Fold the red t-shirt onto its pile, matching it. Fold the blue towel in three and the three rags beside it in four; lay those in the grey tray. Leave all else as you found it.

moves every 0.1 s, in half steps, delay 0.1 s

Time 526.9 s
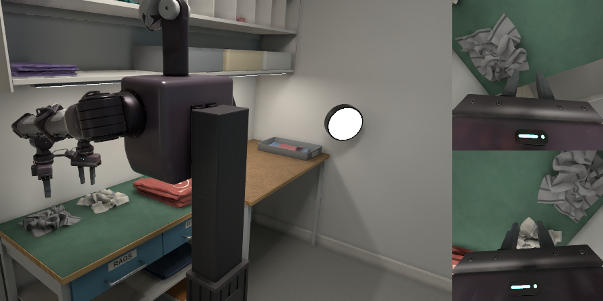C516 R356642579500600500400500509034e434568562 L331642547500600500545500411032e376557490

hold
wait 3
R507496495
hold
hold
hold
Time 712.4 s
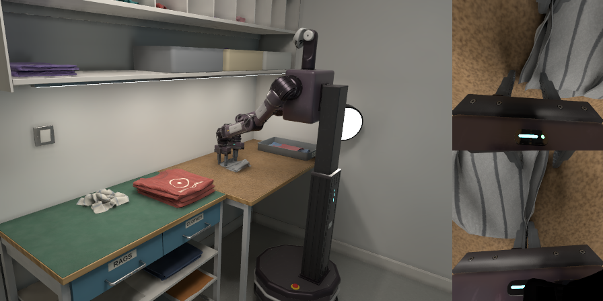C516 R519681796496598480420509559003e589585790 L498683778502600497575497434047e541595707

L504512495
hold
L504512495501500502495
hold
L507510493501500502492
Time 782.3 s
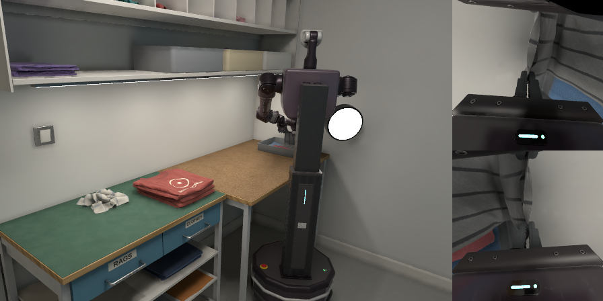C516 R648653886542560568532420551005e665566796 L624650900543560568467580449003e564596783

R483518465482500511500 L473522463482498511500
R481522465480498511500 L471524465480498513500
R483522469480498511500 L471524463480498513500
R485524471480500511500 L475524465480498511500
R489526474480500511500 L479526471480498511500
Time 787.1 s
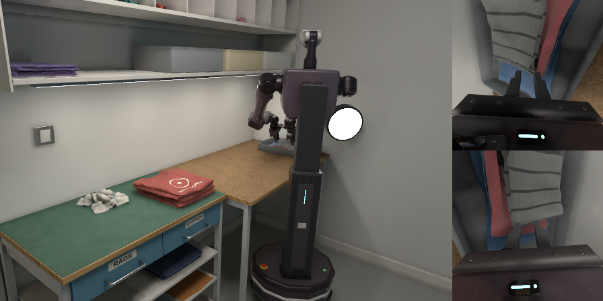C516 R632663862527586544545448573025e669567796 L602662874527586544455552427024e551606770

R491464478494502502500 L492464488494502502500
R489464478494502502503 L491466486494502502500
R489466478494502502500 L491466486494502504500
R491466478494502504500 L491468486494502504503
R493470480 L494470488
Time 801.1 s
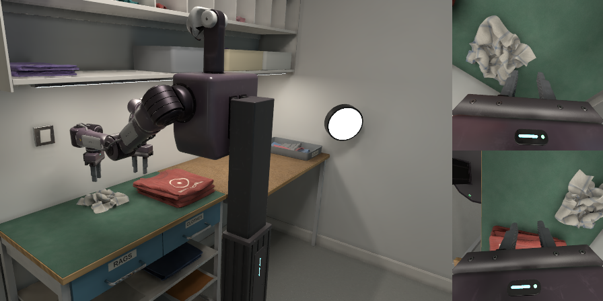C516 R407636600500600500404500528037e464539638 L359645597500600500499500400036e409586534

R502542499e498546497 L505542497e494538499
R502550499e496550498 L503548498e492538496
R502550499e496550498 L503550498e494538494
R503542498e498542497 L503540498e494534499
R503536498e498540497 L503534498e496534501
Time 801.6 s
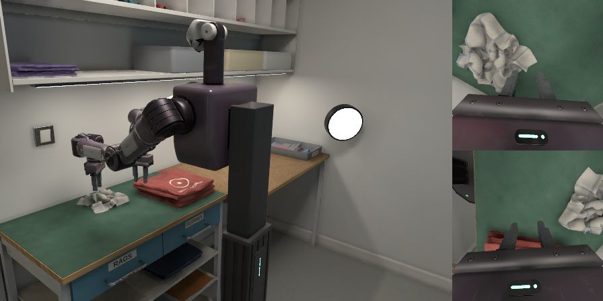C516 R407648600500600500404500528037e464550638 L359657597501600500499500400036e409597533

R502536499e498540497 L503534498e496534501
R502536499e498540497 L505534497e496534501
R502528499e499536498 L503526498e495532503
R502514499e500524500 L503512498e496520505
hold
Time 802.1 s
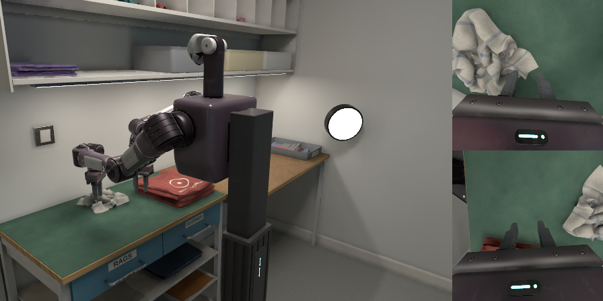C516 R407658600500600500404500528037e464561638 L359667597500600500499500400036e409608534

hold
hold
hold
L503504498498504501500
L503510498498508501500
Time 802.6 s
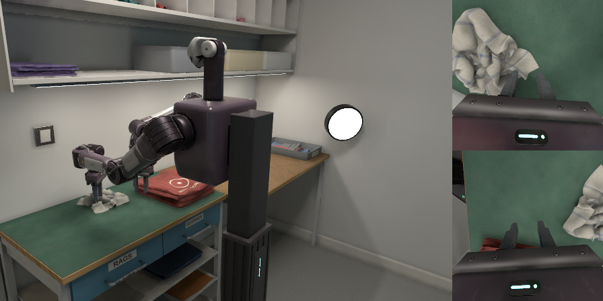C516 R407659600500600500404500528037e464562638 L359667597500600500499500400036e409609534

L503514498500514500500
L505518497503518501500
L505522497501520502500
L505526497500522500500
L503526498500520500500
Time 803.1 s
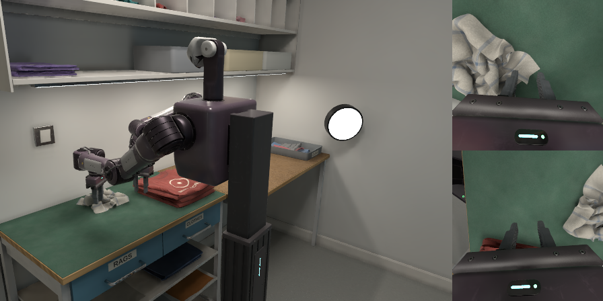C516 R407659600500600500404500528037e464562638 L359672597500600500485500401036e408609532

L503528498500516500500
L503526498500510500500
L503524498
L503516498
L503510498
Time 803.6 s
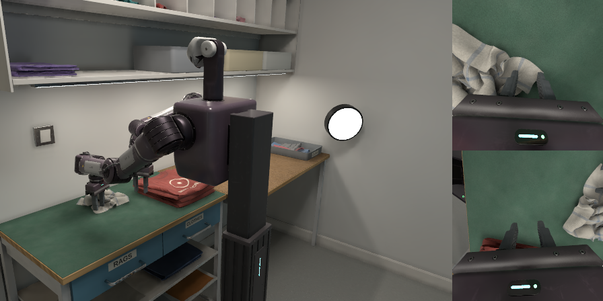C516 R407659600500600500404500528037e464562638 L359680597500600499473499404036e406609531

L503504498
hold
L503498498500500500497
hold
hold
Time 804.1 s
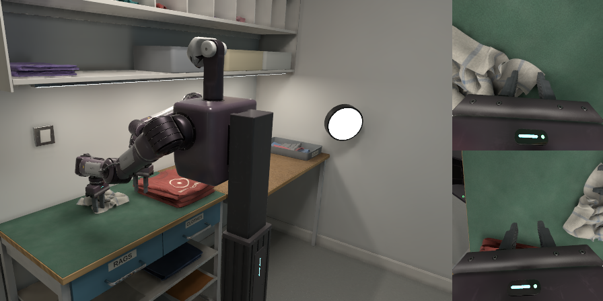C516 R407659600500600500404500528037e464562638 L359682597500600499473499404036e406609531

L504496499501500502508
hold
hold
hold
hold
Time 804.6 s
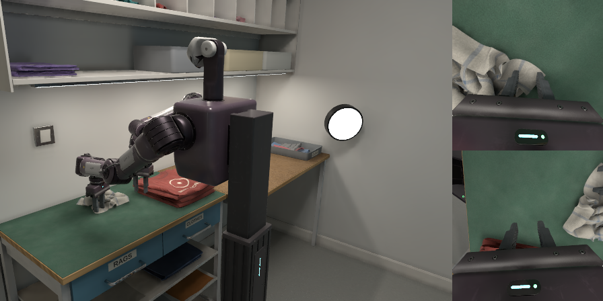C516 R407659600500600500404500528037e464562638 L359682597499600500473500404034e406609531

hold
L503500498
L503506498
L504508495
L504508495
L505510497
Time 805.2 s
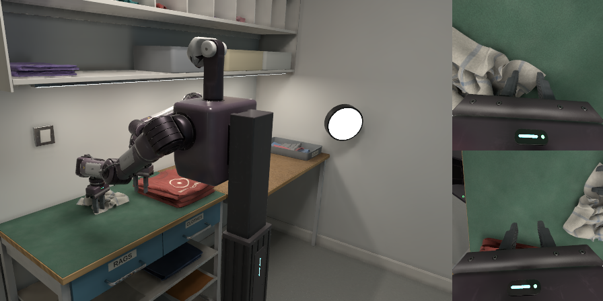C516 R407659600500600500404500528037e464562638 L359683597499600500473500404034e406609531

hold
hold
L504508495
L504508495499500498496
hold
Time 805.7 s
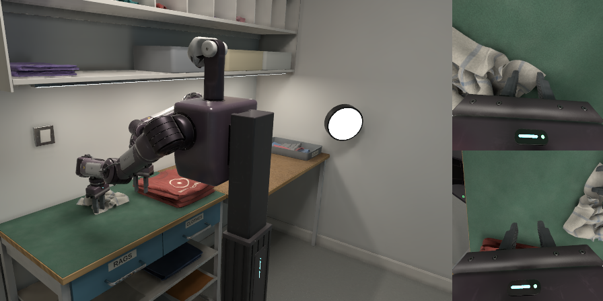C516 R407659600500600500404500528037e464562638 L359683597499600500473500404034e406609531

L505506497
R502498499
hold
L504506495
L504506495500500500495
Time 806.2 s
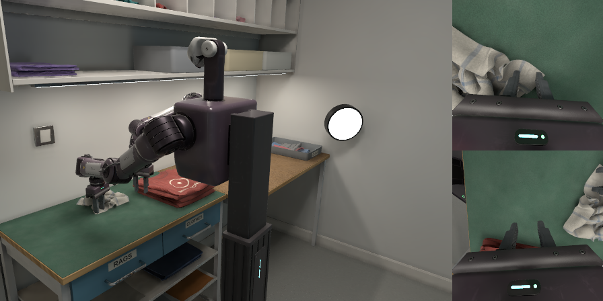C516 R407659600500600500404500528037e464562638 L359683598500600500473500404030e406609531

hold
hold
hold
L504508495497498499495
hold
L504506495500500500500
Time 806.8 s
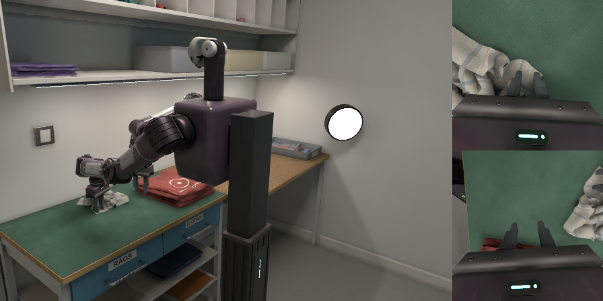C516 R407659600500600500404500528037e464562638 L359683598499600500474500404021e406609531

hold
L504506495499500498496
hold
hold
L504508495
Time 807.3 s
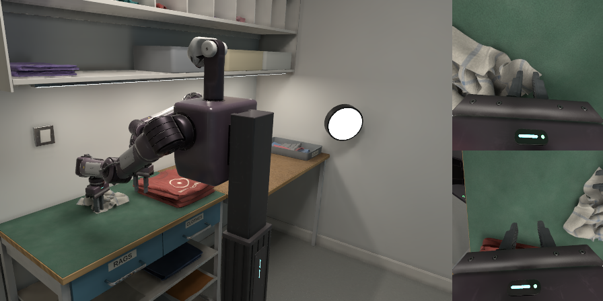C516 R407659600500600500404500528037e464562638 L359683598500600500473500404018e406608531

L504508495498500501495
hold
hold
hold
L506506494500500500496
hold
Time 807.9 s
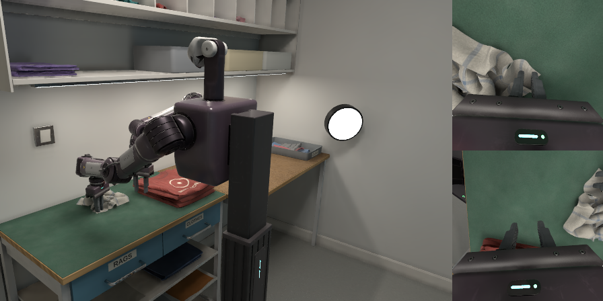C516 R407659600500600500404500528037e464562638 L359683598499600500473500404014e406609531

L506508494499500498497
hold
hold
hold
L507506496500500500497
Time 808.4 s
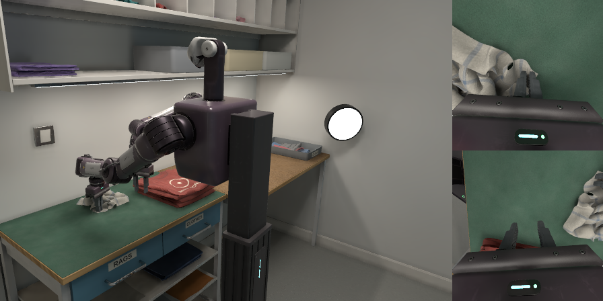C516 R407659600500600500404500528037e464562638 L359683597500600500473500404004e406609531

hold
L505508497
hold
hold
hold
L507506496
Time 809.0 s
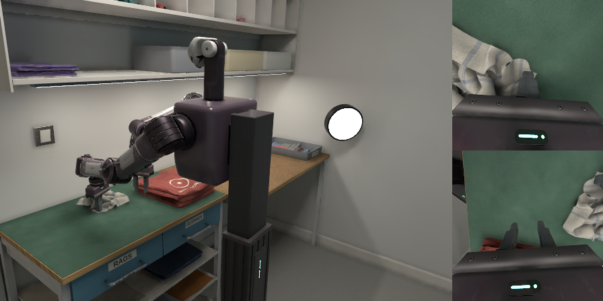C516 R407658600500600500404500528037e464562638 L359683597499600500473500404000e406609531

hold
hold
hold
L506500494
L507492493499498498500
L509480492
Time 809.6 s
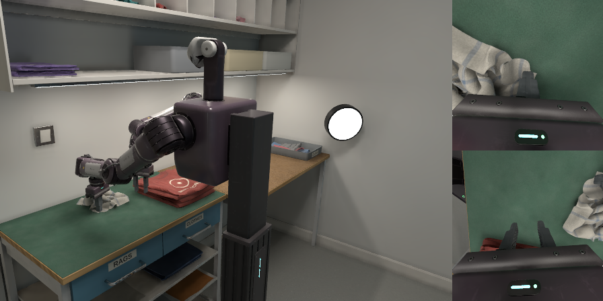C516 R407659600500600500404500528037e464562638 L359683597500600500473500404000e406609530

L509468492500500500517
L509462489
L508462490499500498533
L506466494
L504470495500500500521e505498511
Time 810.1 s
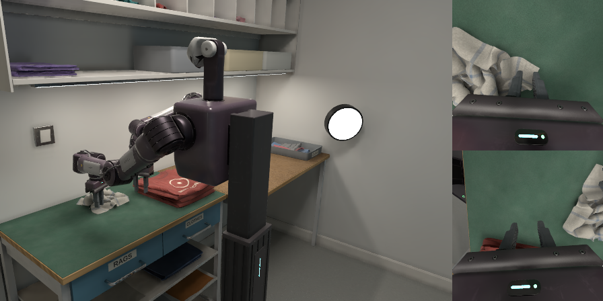C516 R407658600500600500404500528037e464562638 L360675595500600500474500403026e407610530

L506478494e510506508
L506486494e506502506
Le499496503
hold
hold
L503502498500504500496
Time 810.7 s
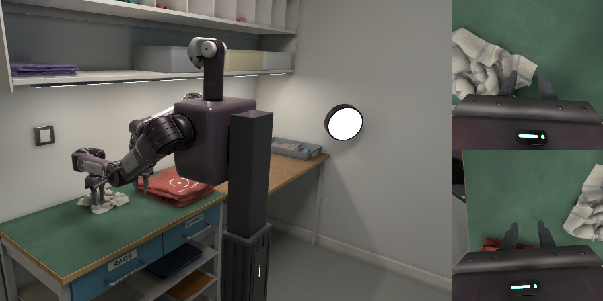C516 R407659600500600500404500528037e464562638 L360671594500600500474500403040e409611532

L504506499500508500492e498498497
L506512501500512500500e495498496
L504518502500516500492e491494497
L501522502500520500500
L502524503500520500493
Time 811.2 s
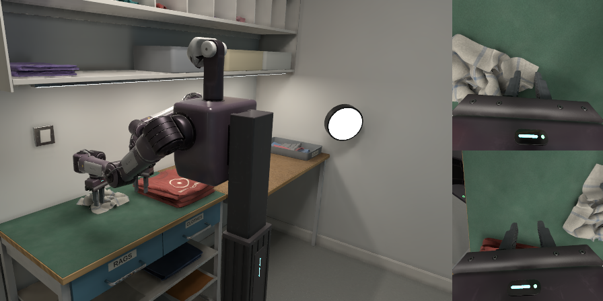C516 R407659600500600500404500528037e464562638 L361675595501600499465500406025e408611531

L503524501500512500500
L504522499
L503518498501502502500
L503512498
hold
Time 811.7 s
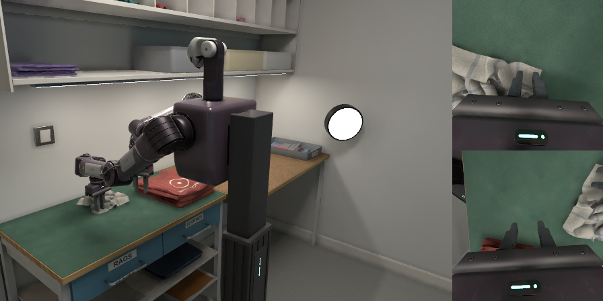C516 R407659600500600500404500528037e464562638 L360681596500600499456499410018e407611530

hold
hold
L503500498
L502504499
L502508499
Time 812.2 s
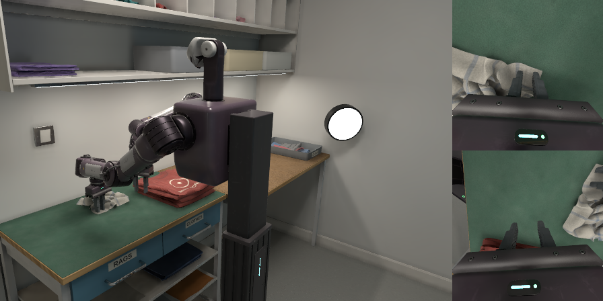C516 R407659600500600500404500528037e464562638 L360683596500600499456500410018e407611530

L502506499
L503508498
hold
L502506496
hold
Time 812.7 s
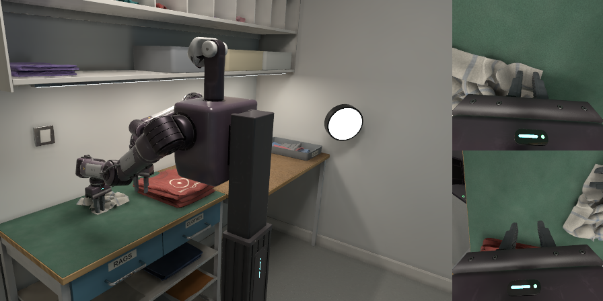C516 R408658600500600500404500528037e464562638 L360683596500600500456500410018e407610530

L503506493
L504504488500498500500
L504504478
L505504468499498498500
L507506459499496498500
